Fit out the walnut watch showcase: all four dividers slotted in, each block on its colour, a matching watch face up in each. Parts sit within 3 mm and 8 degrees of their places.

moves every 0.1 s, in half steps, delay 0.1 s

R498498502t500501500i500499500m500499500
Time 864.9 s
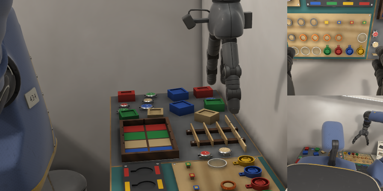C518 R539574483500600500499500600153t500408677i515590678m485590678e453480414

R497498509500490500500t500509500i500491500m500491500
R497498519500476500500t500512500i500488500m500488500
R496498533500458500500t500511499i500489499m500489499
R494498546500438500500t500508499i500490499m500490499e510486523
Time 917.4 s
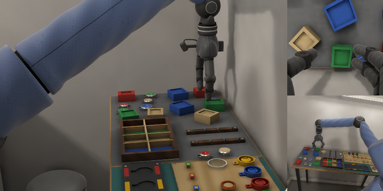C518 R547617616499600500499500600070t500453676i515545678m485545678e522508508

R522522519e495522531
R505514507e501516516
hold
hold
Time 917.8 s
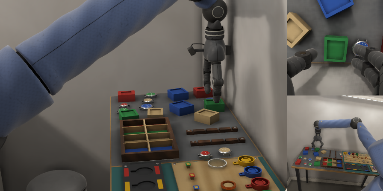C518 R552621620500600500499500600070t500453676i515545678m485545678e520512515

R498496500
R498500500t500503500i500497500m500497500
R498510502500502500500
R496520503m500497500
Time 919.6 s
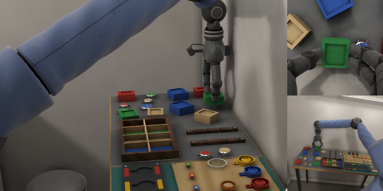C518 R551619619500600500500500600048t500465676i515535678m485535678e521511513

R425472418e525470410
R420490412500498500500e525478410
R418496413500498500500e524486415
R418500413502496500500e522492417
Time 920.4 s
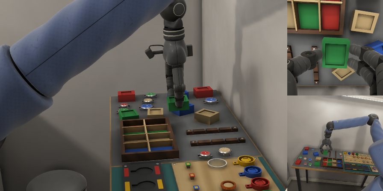C518 R518612583504600504495496600048t500465676i515535678m485535678e528498475

R440514435e511506456
R458520457
R475524476498500500500
R488514492
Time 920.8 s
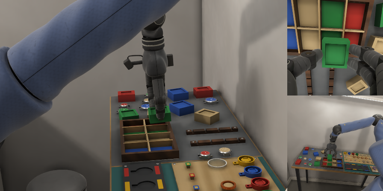C518 R505615569505600505493495600048t500465676i515535678m485535678e530499464

hold
hold
R498498498
hold
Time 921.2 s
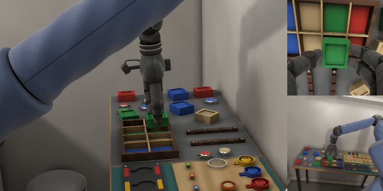C518 R504617568505600505493496600048t500465676i515535678m485535678e530500465

hold
R498500500
R498504500500500502500
R500508500
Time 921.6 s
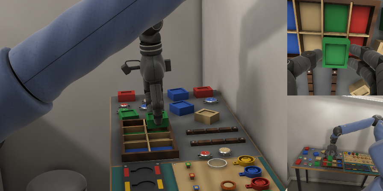C518 R504618568505600504493496600048t500465676i515535678m485535678e531500464

R500508500
R498508500502500500500
R496508499
R495504497
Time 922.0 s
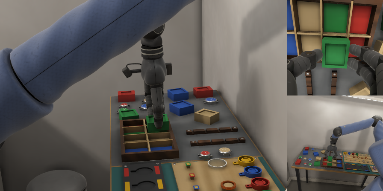C518 R505620568504600505494495600048t500465676i515535678m485535678e532502464

R493502497
R496504499498500502500
R498508500496500503500
R500508502496500503500
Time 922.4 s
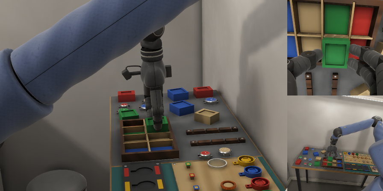C518 R504622567503600505494495600048t500465676i515535678m485535678e533503464

R498508502t500510498i500492499m500492499
R498508500498500500500t500504499i500497499m500497499
R498506500498500500500t500499500i500501500m500501500
R498502502t500498500i500502500m500502500
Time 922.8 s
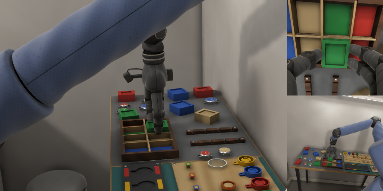C518 R504624567502600503494497600049t500464676i515536678m485536678e533504466

Rt500497500i500503500m500503500e500500502
R498498500
Rt500498500
R498496500
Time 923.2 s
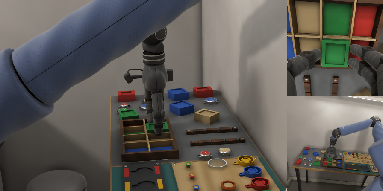C518 R504625568502600502494498600055t500461676i515538678m485539678e533504467

R498480500t500499500
R503462504498498500500t500496500i500503500m500503500
R528458523498482500500t500493500i500507500m500507500e489482504
R559468549498464500500m500506500e488486522
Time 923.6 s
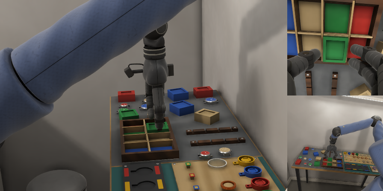C518 R506620568501600502491498600060t500458676i515540678m485540678e532502466

R580482563498454500500t500496500e489494541
R589492568498450498500e489498553
R589498568500448498500e488500559
R587500566500450498500e487502563
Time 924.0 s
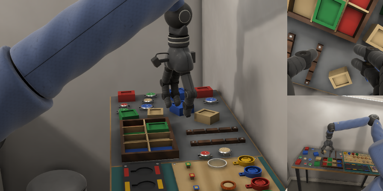C518 R524617582500600500457499590069t500453676i515545678m485545678e529500474

R579504559500454498500e489508563
R566510551502460498500e490510557
R545516535502474498500
R526518520502486498500
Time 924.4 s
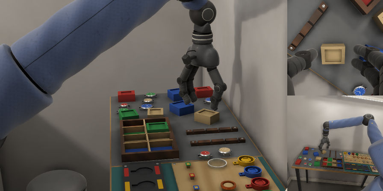C518 R540618594499600500431499572070t500453676i515545678m485545678e526500487

R510512508502492498500
hold
R496498501500500498500
hold
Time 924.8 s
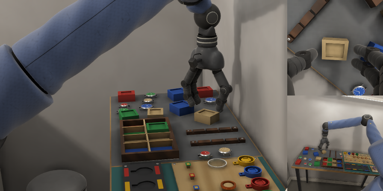C518 R543621596500600500427500568070t500453676i515545678m485545678e526502490

hold
R498508498
R498520498
R500524500
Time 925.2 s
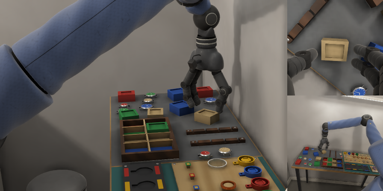C518 R543623596500600500427500568070t500453676i515545678m485545678e526502491

R498520500t500503500i500497500m500497500
R496514501t500505500i500495500m500495500
R496508501t500505500m500495500
R498502500t500505500i500495500m500495500
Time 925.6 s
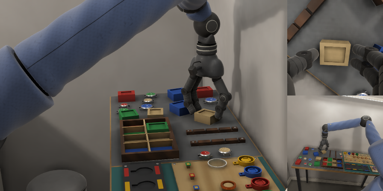C518 R543627596500600500427500568063t500457677i515542678m485542678e528505492

Rt500505500i500495500m500495500
Rt500505500i500495500m500495500
Rt500502500i500499500m500499500
R498496500t500506499i500496499m500496499
R498480500t500511497i500493498m500492498
R495458497t500513497i500491498m500490498
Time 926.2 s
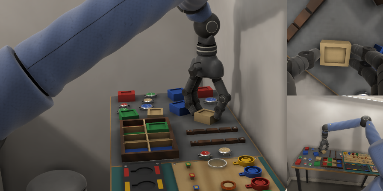C518 R543627596500600500427500569057t500460677i515539678m485539678e528506492

R480440481500490498500t500513497i500490498m500490498e484464480
R461432462500478498500e479450463
R441446441498466498500e483452448
R430472423496456499500e489460439
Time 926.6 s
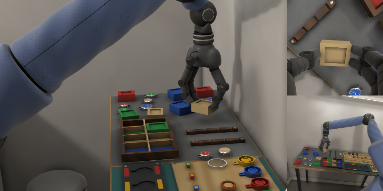C518 R539616591501600500422501563055t500461676i515538678m485538678e524497486

R424490416496452499500e491468437
R420496414496452499500e491472437
R418498413494452499500e492476441
R420500414494452499500e492478444
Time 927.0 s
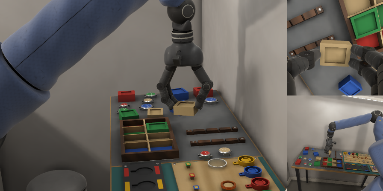C518 R523613574503600499405504532055t500461676i515538678m485538678e522489471

R428506423494456501500e494486454
R440512435494464501500e498492464
R458518457496474501500e503500481
R474520476496486503500
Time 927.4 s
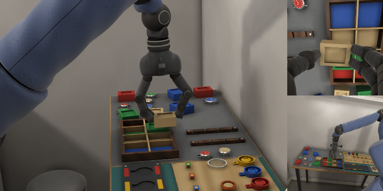C518 R508615557506600497400506500055t500461676i515538678m485538678e520484460

R488514490498494502500
R495504497
hold
hold
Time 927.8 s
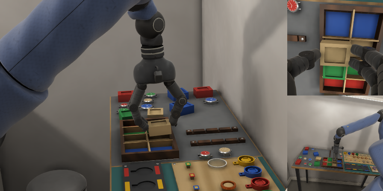C518 R505618554505600496400505493055t500461676i515538678m485538678e520485459

hold
R498502500
R500506500
R500508500
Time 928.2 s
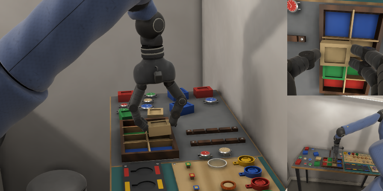C518 R505618554505600496400505493055t500461676i515538678m485538678e521485459

R498508500
R496508499
R494506501
R494502503
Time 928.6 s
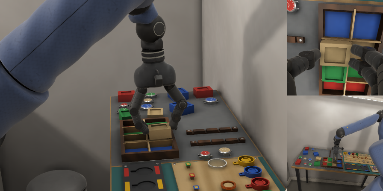C518 R505621553505600496400505493055t500461676i515538678m485538678e522487460

R496502503500500502500
R498506500503500504500
R498508500
R498508498502500502500t500510498i500492499m500491498e520526488
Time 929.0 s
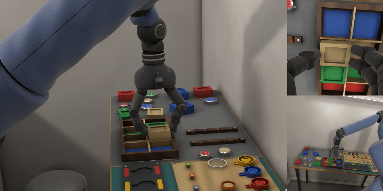C518 R505622554503600497400503493055t500461676i515538678m485538678e523488460

R498506500502500502500t500504499i500497499m500496499e522528486
R500506498502500502500t500499500i500501500m500501500
R500504498t500498500i500502500m500502500
R498500500t500497500i500503500m500503500
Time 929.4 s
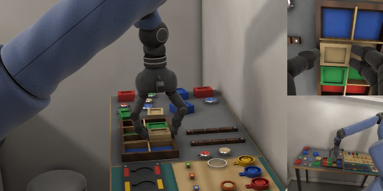C518 R505624553502600498400502493058t500459676i515540678m485539678e526492458

Rm500503500
hold
Rt500499500
R498496500
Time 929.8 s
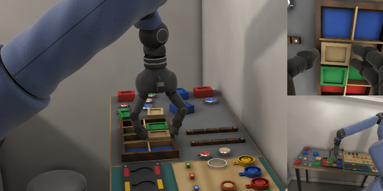C518 R505624554502600498400502493063t500457676i515542678m485542678e526492458

R496480501
R493460505t500497500i500503500m500502500
R478458538500496500500t500496500i500504500m500503500e484480525
R461470580500492502500e480482572
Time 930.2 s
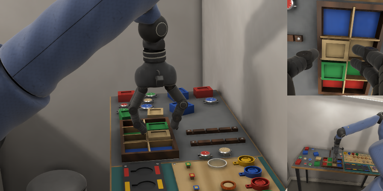C518 R505619555502600499400502493066t500455676i515543678m485543678e525491457

R449484606500490502500e477490601
R446494611500488500500e476498608
R446498609502488500500e474504606
R446498609502488502500e473506602
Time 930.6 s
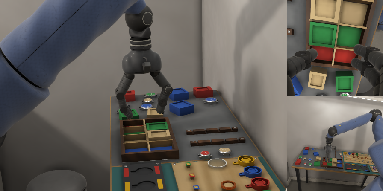C518 R494617578501600498401501485070t500453676i515545678m485545678e519487477

R448504600502490502500e474512596
R455510589502490502500e478516583
R469516564e488520559
R482520538502496500500e498520537
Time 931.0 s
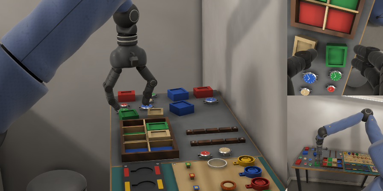C518 R484618599500600499403500477070t500453676i515545678m485545678e512489499

R491514516e503514518
Re507506503
R498498498502500500500
R498498498
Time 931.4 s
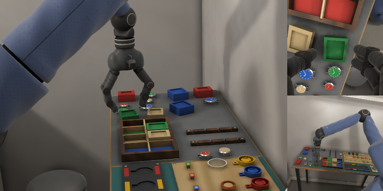C518 R483621602500600499403500476070t500453676i515545678m485545678e511491505

Rt500502500i500498500m500498500
R498508500500502500500
R498518500
R498524500t500503500i500498500m500498500
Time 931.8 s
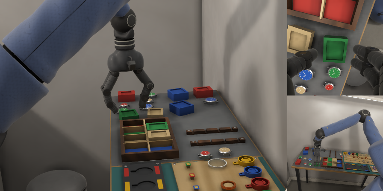C518 R483622602500600500403500477067t500454676i515544678m485544678e512491505

R498522500t500501500
R496516501t500505500i500495500m500495500
R496510499t500505500m500495500
Ri500495500m500495500
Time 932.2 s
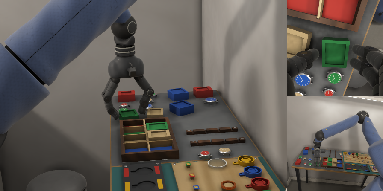C518 R483627602500600500403500477061t500458676i515541678m485541678e513494506

Rt500505500i500495500m500495500
Rt500505500m500495500
Rt500505500i500496500m500495500
Rt500499500i500495500m500500499
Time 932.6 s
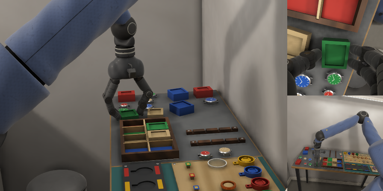C518 R483628602500600500403500477051t500463677i515536678m485536678e513495506

R498482500t500503499i500498500m500497499
R498462500t500508498i500496499m500494499e490480488
R500444486500484500500t500514497i500493499m500491499e488464468
R504436465502460502500i500492498e491458447
